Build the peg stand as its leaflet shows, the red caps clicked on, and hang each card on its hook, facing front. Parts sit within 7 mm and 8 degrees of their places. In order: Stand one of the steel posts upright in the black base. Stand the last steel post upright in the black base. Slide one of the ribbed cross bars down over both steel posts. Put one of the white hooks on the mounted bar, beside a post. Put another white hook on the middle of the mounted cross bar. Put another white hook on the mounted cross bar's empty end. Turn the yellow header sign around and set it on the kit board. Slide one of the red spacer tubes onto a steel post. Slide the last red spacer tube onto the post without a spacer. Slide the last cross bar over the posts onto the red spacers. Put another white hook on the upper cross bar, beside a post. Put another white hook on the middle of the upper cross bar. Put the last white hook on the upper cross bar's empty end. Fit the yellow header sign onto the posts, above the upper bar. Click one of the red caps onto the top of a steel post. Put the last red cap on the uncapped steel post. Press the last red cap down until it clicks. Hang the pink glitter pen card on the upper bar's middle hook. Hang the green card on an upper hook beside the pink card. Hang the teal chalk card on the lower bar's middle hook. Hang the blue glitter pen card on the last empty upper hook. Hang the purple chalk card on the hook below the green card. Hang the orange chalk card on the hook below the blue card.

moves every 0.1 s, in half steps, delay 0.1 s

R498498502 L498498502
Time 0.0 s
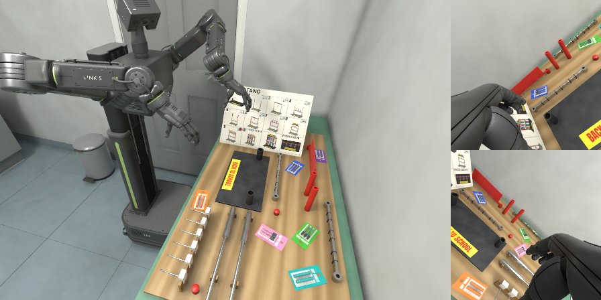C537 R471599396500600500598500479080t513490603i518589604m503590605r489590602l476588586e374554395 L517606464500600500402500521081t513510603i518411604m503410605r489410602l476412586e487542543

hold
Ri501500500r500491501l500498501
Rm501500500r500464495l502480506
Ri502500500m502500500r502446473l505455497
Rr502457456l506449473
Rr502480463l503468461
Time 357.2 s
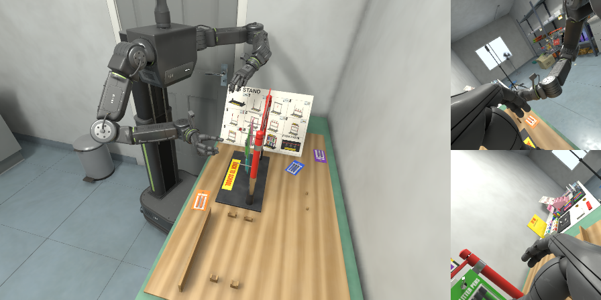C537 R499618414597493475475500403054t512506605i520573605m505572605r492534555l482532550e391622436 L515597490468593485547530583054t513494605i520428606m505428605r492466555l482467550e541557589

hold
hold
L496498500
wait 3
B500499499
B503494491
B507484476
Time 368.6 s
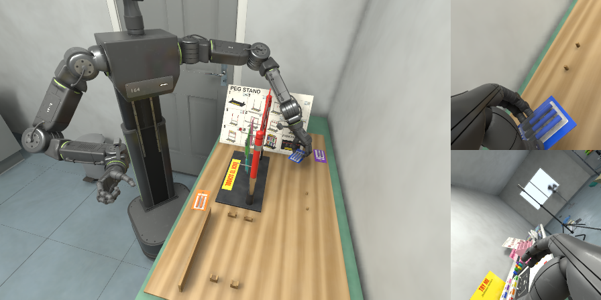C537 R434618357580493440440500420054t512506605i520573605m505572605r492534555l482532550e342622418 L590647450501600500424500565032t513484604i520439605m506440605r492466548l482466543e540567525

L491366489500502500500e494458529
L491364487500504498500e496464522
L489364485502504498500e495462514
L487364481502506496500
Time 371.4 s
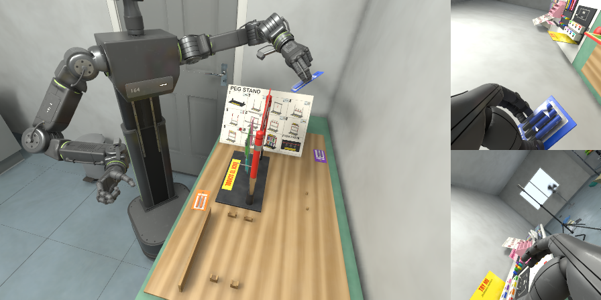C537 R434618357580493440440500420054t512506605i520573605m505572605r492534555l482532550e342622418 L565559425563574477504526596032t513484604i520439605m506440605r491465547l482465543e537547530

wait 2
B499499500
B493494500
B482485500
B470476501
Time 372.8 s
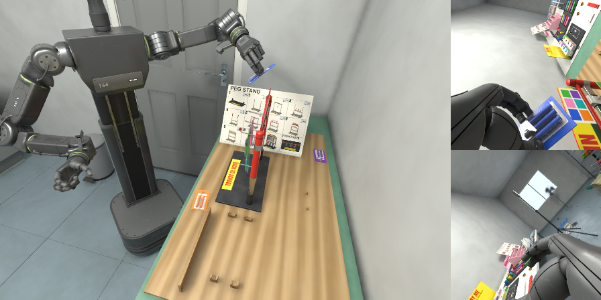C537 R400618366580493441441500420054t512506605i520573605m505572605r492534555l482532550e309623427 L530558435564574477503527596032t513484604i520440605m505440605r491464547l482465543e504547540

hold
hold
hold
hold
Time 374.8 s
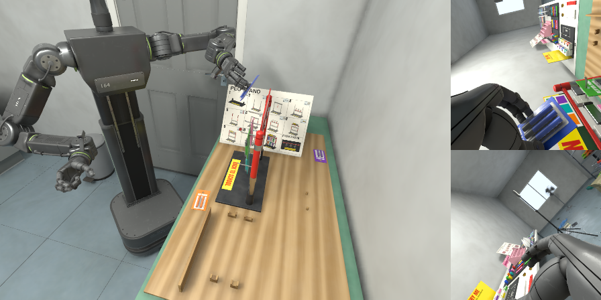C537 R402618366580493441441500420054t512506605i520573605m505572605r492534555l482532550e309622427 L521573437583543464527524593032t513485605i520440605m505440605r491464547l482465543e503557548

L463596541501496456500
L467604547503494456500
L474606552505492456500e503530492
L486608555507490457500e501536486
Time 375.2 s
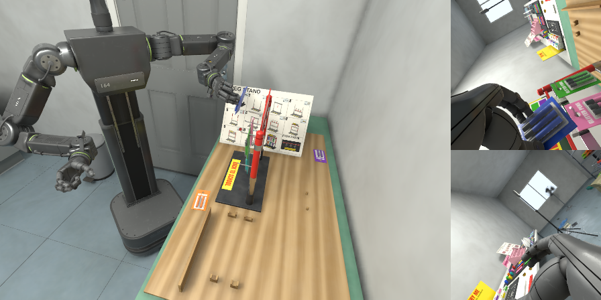C537 R402618366580493441441500420054t512506605i520573605m505572605r492534555l482532550e309622427 L515589443592520466531515594032t513485605i520440605m505440605r491464547l482465543e503564549

L498604552507488459500e503542486
L517590541508488467500e501544486
L532570528508490473500
L539544511
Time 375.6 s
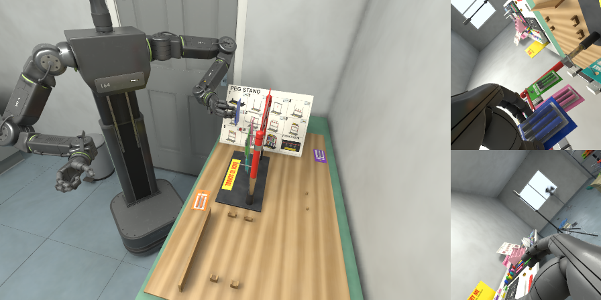C537 R402618366580493441441500420054t512506605i520573605m505572605r492534555l482532550e309623427 L515608452596497474526504596032t513485605i520440605m505440605r491464547l482465543e503572547

L536524501
L524508498502498498500
L512500499
hold
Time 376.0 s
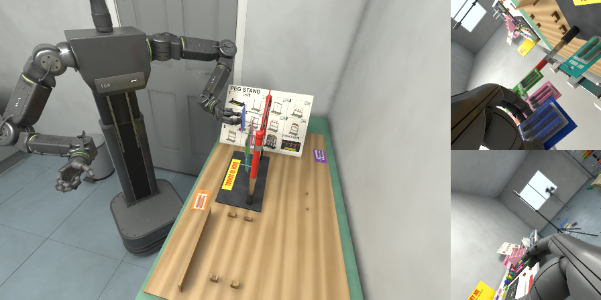C537 R402618366580493441441500420054t512506605i520573605m505572605r492534555l482532550e309623427 L521612453597493475525500597032t513485605i520440605m505440605r491464547l482465543e503573546

hold
hold
L500498500
L504498500500500502500
L506498500
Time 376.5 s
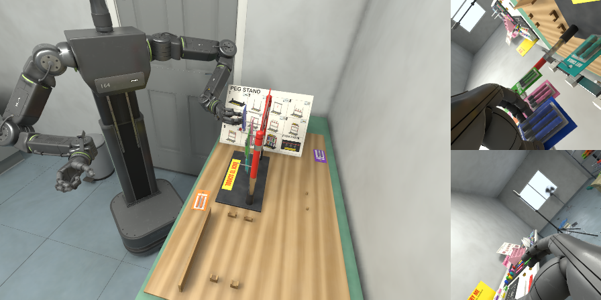C537 R402618366580493441441500420054t512506605i520573605m505572605r492534555l482532550e309623427 L522612453597493476524500597032t513485605i520440605m505440605r491464547l482465543e503573546

L508500501500500502500
L510500499500500502500
L512500499
L512500499
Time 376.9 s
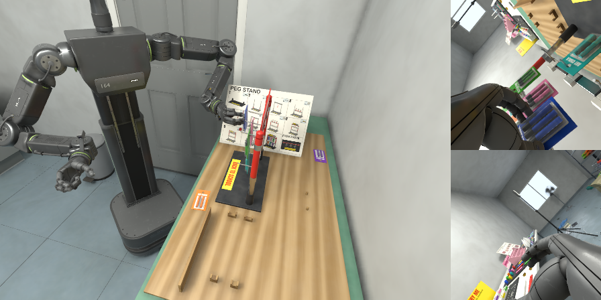C537 R402618366580493441441500420054t512506605i520573605m505572605r492534555l482532550e309623427 L524612452597494476525500597032t513485605i520440605m505440605r491464547l482465543e503573547

L512502499
L510502497
L510502497
L510502497
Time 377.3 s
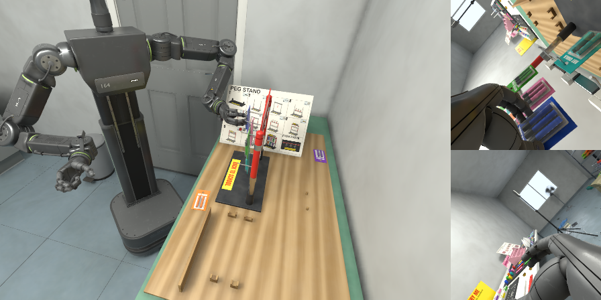C537 R402618366580493441441500420054t512506605i520573605m505572605r492534555l482532550e309623427 L526612452597495476524500597032t513485605i520440605m505440605r491464547l482465543e503573546

L512502499
L512500499
L512500497
L512500497
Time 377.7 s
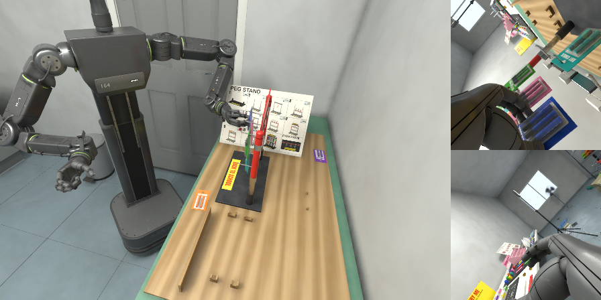C537 R402618366580493441441500420054t512506605i520573605m505572605r492534555l482532550e309623427 L528613451597495476524500597032t513485605i520440605m505440605r491464547l482465543e504573546

L510500497
L510500497
L510502497
L510502499
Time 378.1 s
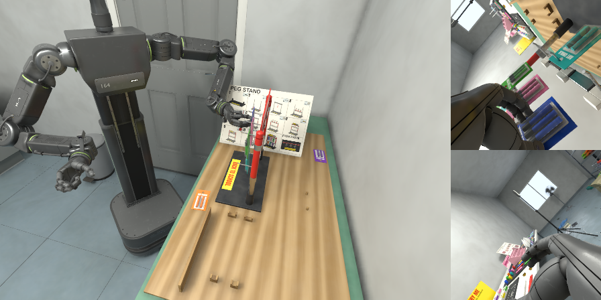C537 R402618366580493441441500420054t512506605i520573605m505572605r492534555l482532550e309623427 L530613451597495476525500597032t513485605i520440605m505440605r491464547l482465543e504573546

L506504500
L504502500
hold
hold
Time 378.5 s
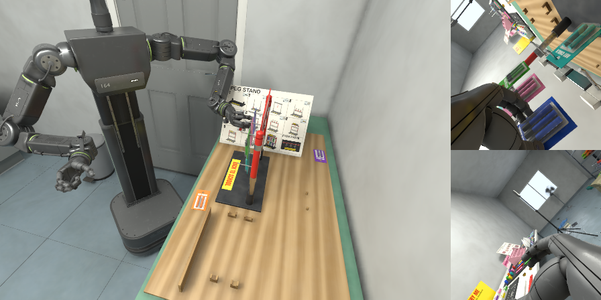C537 R402618366580493441441500420054t512506605i520573605m505572605r492534555l482532550e309623427 L532614450597495476524500597032t513485605i520440605m505440605r491464547l482465543e504573545

hold
Lt501479495i499509498m500510497
Lt500493499i499503499m500503499
Lt500501500i500499500m500499500
Lt500501500i500499500m500499500
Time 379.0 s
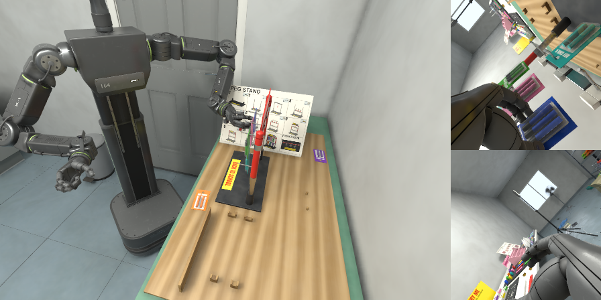C537 R402618366580493441441500420054t512506605i520573605m505572605r492534555l482532550e309623427 L532614450597495476524500597033t513485605i520440605m505440605r491464547l482465543e504573545

Lt500501500i500498500m500499500
Lt500501500i500498500m500498500
Lt500505500i500495500m500494500r500501501l500501501
Li500494500m500492500r500501504l500500502
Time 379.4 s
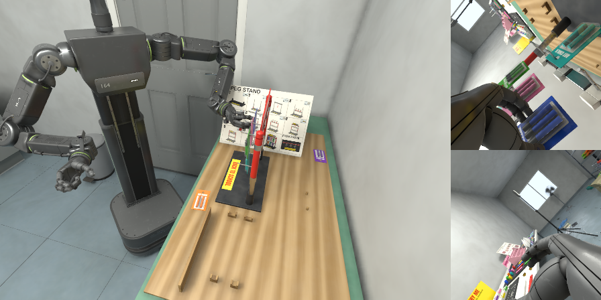C537 R402618366580493441441500420054t512506605i520573605m505572605r492534555l482532550e309623427 L532614450597495476524500597038t513488605i520437605m505437605r491464547l482465543e504573545

Lt500503500m500495500r500501503l500501503
Lr500501506l501502505
L496498502t500501500i500497500m500498500r500501504
L482500505t500503500i500496500m500496500r500501504l500500502
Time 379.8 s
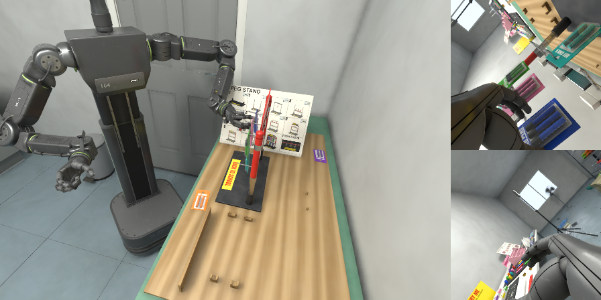C537 R402618366580493441441500420054t512506605i520573605m505572605r492534555l482532550e309623427 L532614450597495476524500597048t513492605i520432605m505431605r492466553l482467547e504573545

L467500511r500500502l500500501
L445498516498500502500l500500501
L434492527498500504500
L450474552497500510500
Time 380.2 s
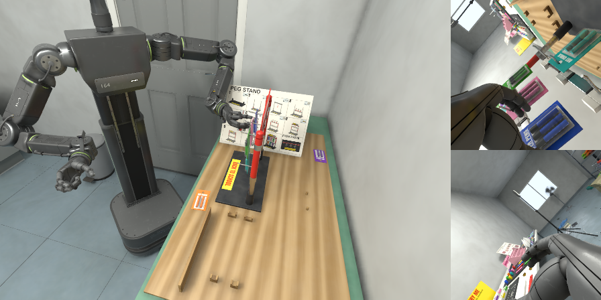C537 R402618366580493441440500420054t512506605i520573605m505572605r492534555l482532550e309623427 L528614452597495476525501597054t513494605i520428605m505427605r492466555l482467549e504573546

L478454576497498516500
L505440592498496520500
L522436599498496520500
L532434600498496520500
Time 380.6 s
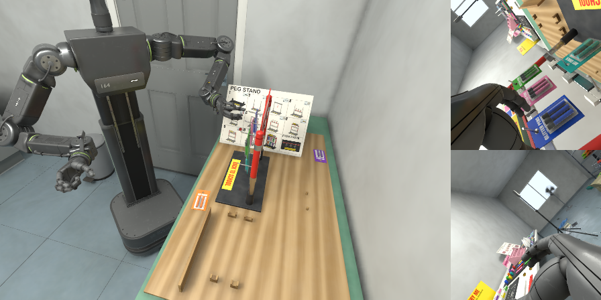C537 R402618366580493441441500420054t512506605i520573605m505572605r492534555l482532550e309623427 L523607464597505477523504597054t512494605i520428605m505427605r492466555l482467550e495568565

L536432602496494522500e399470622
L540432603498492524500e388474607
L544432607498490524500
L546434609498488524500
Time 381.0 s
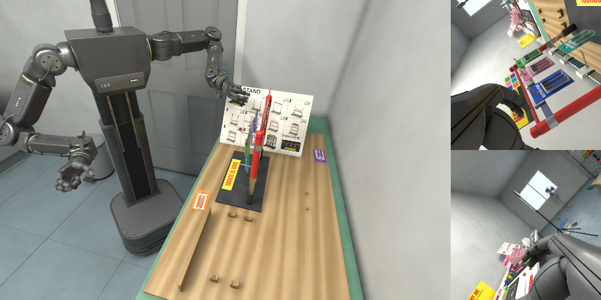C537 R402618366580493441441500420054t512506605i520573605m505572605r492534555l482532550e309623427 L528598479597516480519508598054t513494605i520428605m505427605r492466555l482467550e482564580

L548436609496486524500
L550438606496482526500
L550440602496480526500
L547448591498478522500
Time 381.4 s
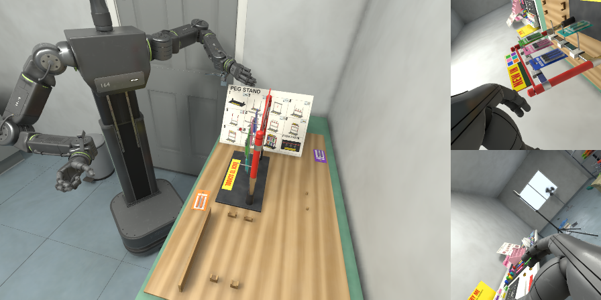C537 R402618366580493441441500420054t512506605i520573605m505572605r492534555l482532550e309622427 L538587501594532488508512599054t513494605i520428605m505427605r492466555l482467550e463552592

L540458577497478518500
L530470558497482514500
L523480542497486510500
L514488525498490506500
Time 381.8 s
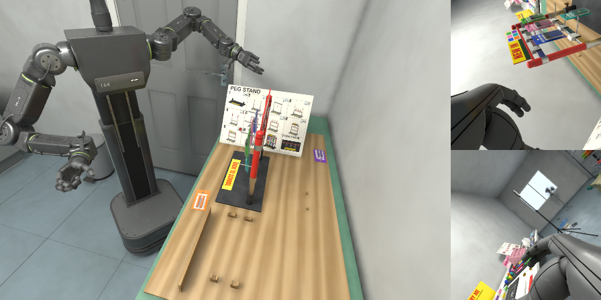C537 R402618366580493441440500420054t512506605i520573605m505572605r492534555l482532550e309622427 L544580513590543498496514599054t513494605i520428605m505427605r492466555l482467550e458541591

hold
hold
hold
hold
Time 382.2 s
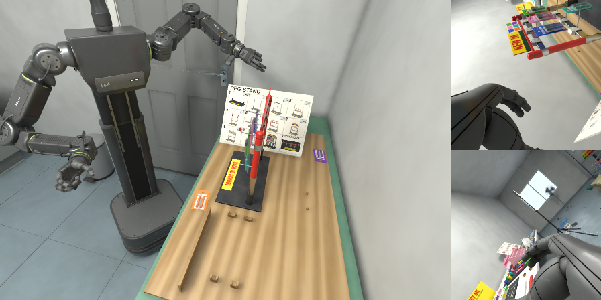C537 R402618366580493441440500420054t512506605i520573605m505572605r492534555l482532550e309622427 L546580516590544501492514599054t513494605i520428605m505427605r492466555l482467550e457540591

B501502496
B504509485
B508518469
B513527454
B517534442
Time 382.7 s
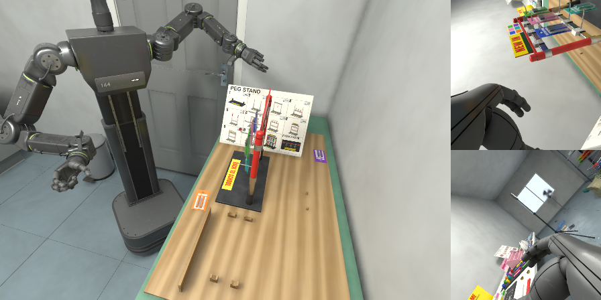C537 R397618366576493436436500424054t512506605i520573605m505572605r492534555l482532550e310622434 L550579506590544495498514599054t513494605i520428605m505427605r492466555l482467550e472540585

B520539434
B521541429
B521540430
B519537435
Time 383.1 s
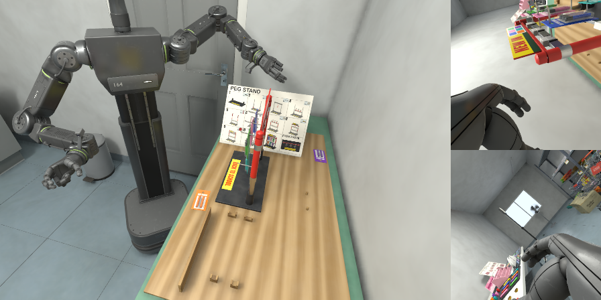C537 R389618367562493422422500438054t512506605i520573605m505572605r492534555l482532550e316622451 L567580474587544478518514597054t513494605i520428605m505427605r492466555l482467550e505540567

B516532444
B512525456
B508517472
B503507488
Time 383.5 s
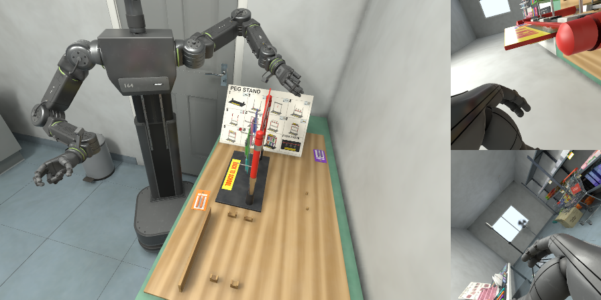C537 R382619368550493413413500450054t512506605i520573605m505572605r492534555l482532550e321622462 L574580447582545465532514594054t513494605i520428605m505427605r492466555l482467550e524540551

hold
hold
hold
hold
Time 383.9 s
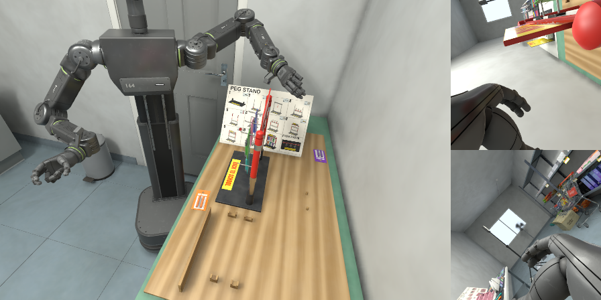C537 R380618369549493413413500451054t512506605i520573605m505572605r492534555l482532550e321622462 L573579446582544464533514593054t513494605i520428605m505427605r492466555l482467550e524540550

hold
hold
hold
hold
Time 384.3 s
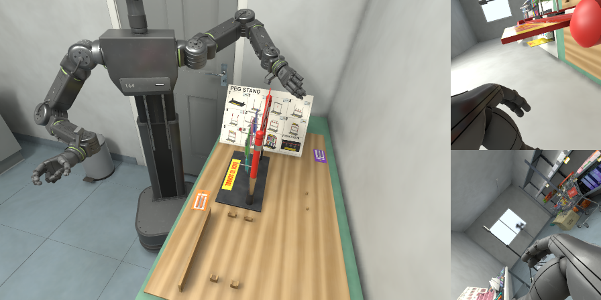C537 R381618369549493413413500451054t512506605i520573605m505572605r492534555l482532550e322622462 L574580445582544464533514593054t513494605i520428605m505427605r492466555l482467550e524540550

hold
hold
hold
L513494511500494504500
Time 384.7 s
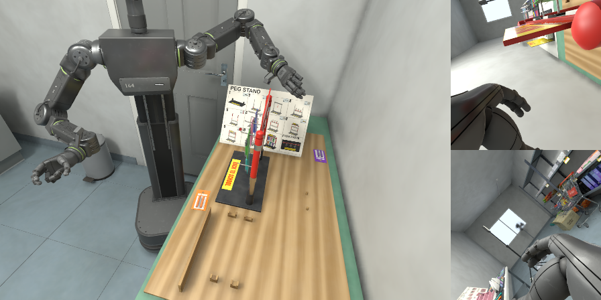C537 R381618369549493413413500451054t512506605i520573605m505572605r492534555l482532550e322622462 L574580445582544464533514593054t513494605i520428605m505427605r492466555l482467550e524540550

L526488520501488508500
L544484531501480514500
L555484538501474518500
L563488541502466522500
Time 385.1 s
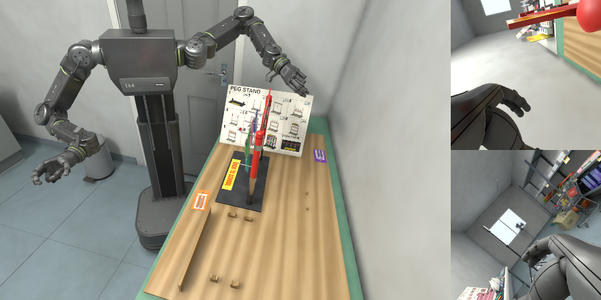C537 R381618369549493413413500451054t512506605i520573605m505572605r492534555l482532550e322622462 L578579448582548469527515595054t513494605i520428605m505427605r492466555l482467550e523537550

L565492541500462522500
L563498537498460522500
L561504533496460522500
L557512532496460522500
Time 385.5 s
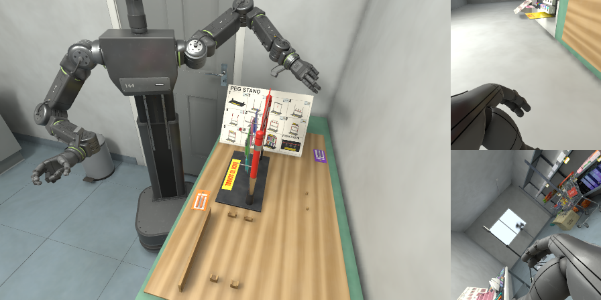C537 R381618369549493413413500451054t512506605i520573605m505572605r492534555l482532550e322622462 L590578456579560488502517598054t513494605i520428605m505427605r492466555l482467550e522526544

L552518528496460522500
L550524524494460521500
L548528522494460521500
L546534521492460521500
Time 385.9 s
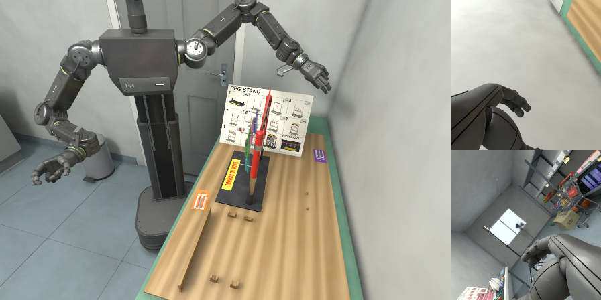C537 R381618369549493413413500451054t512506605i520573605m505572605r492534555l482532550e322622462 L599582461571570503477519595054t513494605i520428605m505427605r492466555l482467550e525524537

L544538519492460521500
L541544517492460521500
L541550515491460519500
L539556513489460519500
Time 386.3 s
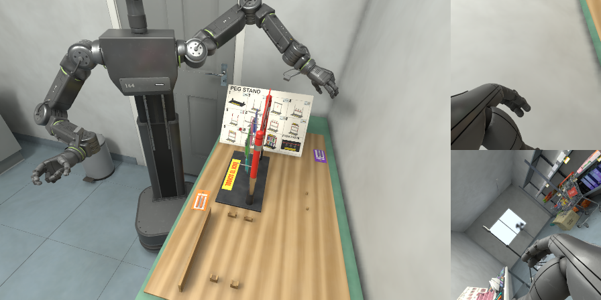C537 R381618369549493413413500451054t512506605i520573605m505572605r492534555l482532550e322622462 L607589465559579515452519586054t513494605i520428605m505427605r492466555l482467550e531525531

L539560511490460521500
L537566511488460521500
L535572511488460521500
L535582509487460519500
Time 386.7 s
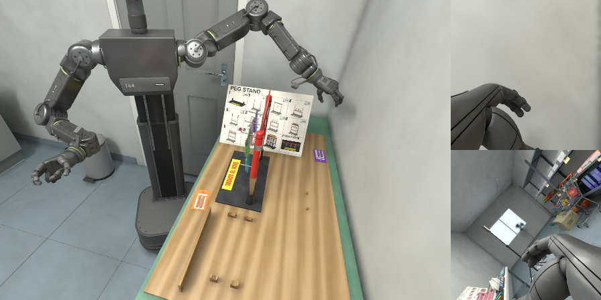C537 R381618369549493413413500451054t512506605i520573605m505572605r492534555l482532550e321622462 L614600467544587522431517571054t513494605i520428605m505427605r492466555l482467550e537532525

L535590509487460519500
L533600510487462519500
L533608510485462519500
L531616508485464519500
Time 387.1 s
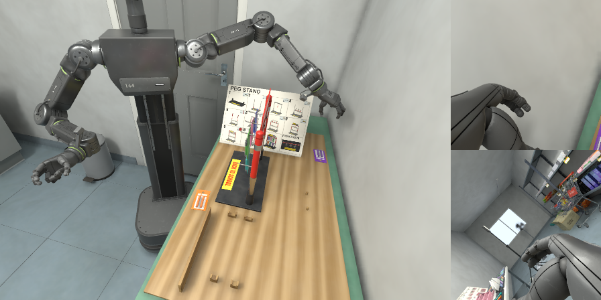C537 R381618369549493413413500451054t512506605i520573605m505572605r492534555l482532550e321622462 L619614468530592524417513554054t513494605i520428605m505427605r492466555l482467550e542541521

L527618508487466519500
L523618508489472515500
L519614509489476513500
L515608511491480511500
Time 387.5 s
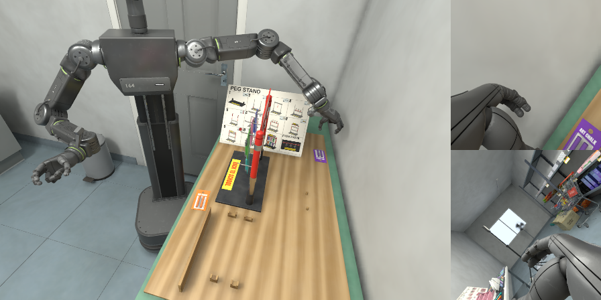C537 R381618369549493413413500451054t512506605i520573605m505572605r492534555l482532550e321622462 L624637469512597520406505533054t512494605i520428605m505427605r492466555l482467550e548561512

L513602511493482509500
L509590509494486506500
L505576508494490504500
L503558508496492502500
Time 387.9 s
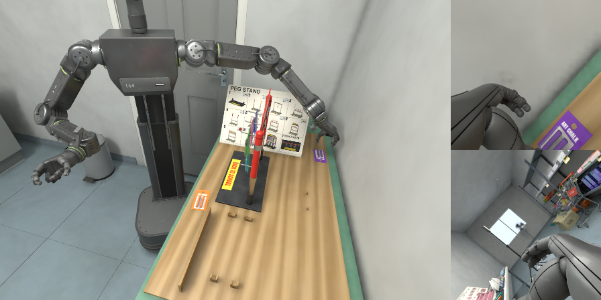C537 R381618369549493413413500451054t512506605i520573605m505572605r492534555l482532550e321622462 L626654471504599517403500523054t513494605i520428605m505427605r492466555l482467550e548574506

L501542508
L500524504
L498510502
hold
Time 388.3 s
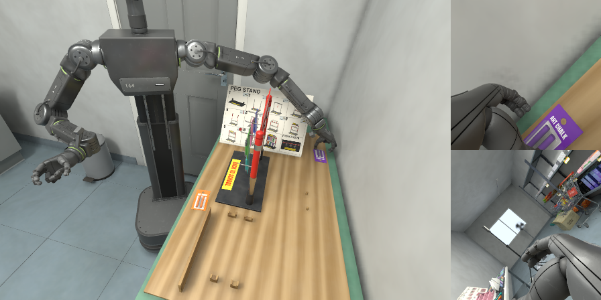C537 R381618369549493413413500451054t512506605i520573605m505572605r492534555l482532550e321622462 L626661472503599516402500520054t512494605i520428605m505427605r492466555l482467550e547579504

hold
L498514504t500498500i500502500m500503500
L496528506t500497500m500502500
L497536508t501489500i499506500m500505500r500500498l501500499
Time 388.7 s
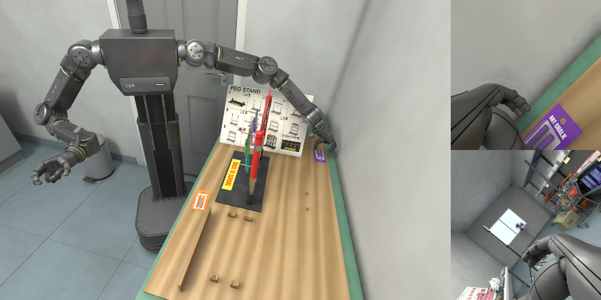C537 R381618369549493413413500451054t512506605i520573605m505572605r492534555l482532550e321622462 L626662472503599516402500520054t513494605i520428605m505428605r492466555l482467550e547580503

L499536508t500500499i500501500m500501500r500500501l500500501
L498528506t500492499i500504500m500505500r500500499l501500500
L498522504t499504500i500498500m500499500r500500501l500500501
Lt500503500
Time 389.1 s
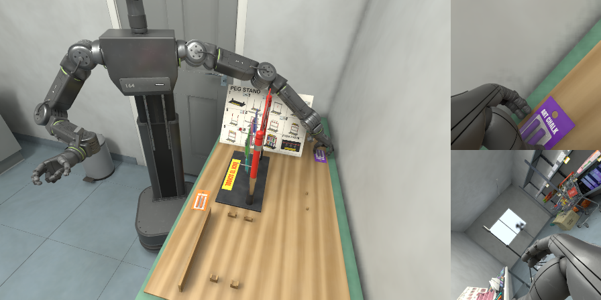C537 R381618369549493413413500451054t512506605i520573605m505572605r492534555l482532550e321622462 L626669473503599515402500521042t513487604i520432605m505432605r492466555l482467550e545586500

hold
hold
L498498502t500497500i500503500m500503500
Lt500494500i500505500m500505500
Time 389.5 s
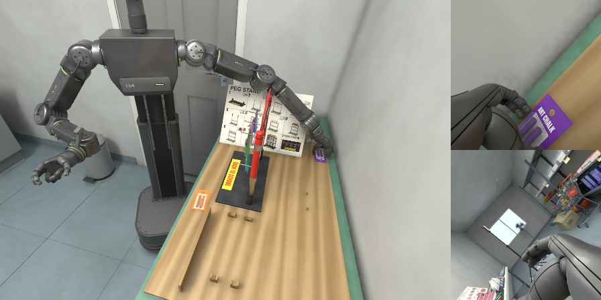C537 R381618369549493413413500451054t512506605i520573605m505572605r492534555l482532550e321622462 L627670473503599516402500521048t513491604i520431605m505431605r492466556l482467550e545587500

Li500505500
Lt500495500i500505500m500505500
Lt500496500i500505500m500505500
Lt500501500i500501500m500505500
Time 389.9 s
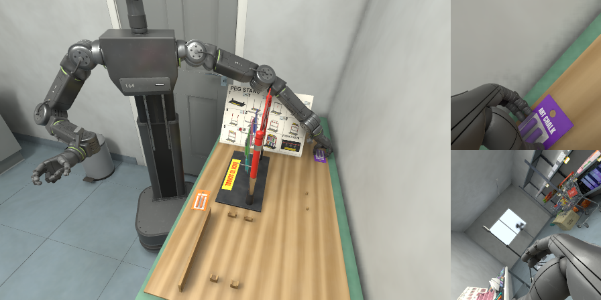C537 R381618369549493413413500451054t512506605i520573605m505572605r492534555l482532550e321622462 L627670473503599516402500521038t513486604i520435605m505436605r492466556l482467550e545587500

Lm500505500
Lt501491499i500504499m500503499r500500499l500500499
Lt501479496i499509499m500506498r500500497l500500498
Lt502472492i499512497m500509496
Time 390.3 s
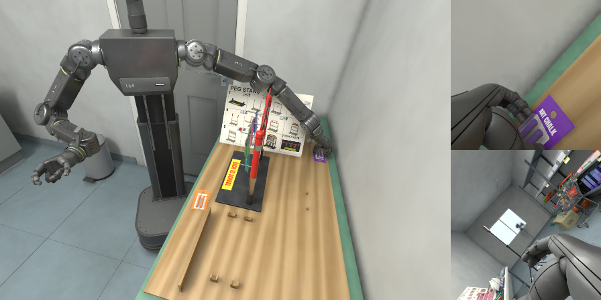C537 R381618369549493413413500451054t512506605i520573605m505572605r492534555l482532550e321622462 L627670473503599516402500521035t513486604i520436605m505439605r492466555l482467549e545587500

Lt502474493i499513497l501500498
Lt503475493i499516497m499512496r500500498l501499498
Lr500500498
Lr500500498l500500498
hold
